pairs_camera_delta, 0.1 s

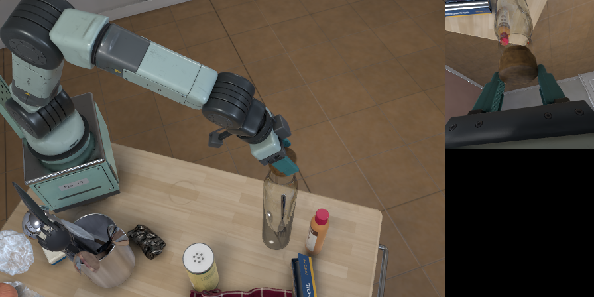R 130 16 852, 54 42 73, -15 -80 58, 54. Camera 1115, -7 -58 -81

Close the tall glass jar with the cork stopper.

position x=+0 y=+0 z=+1 grip=-10
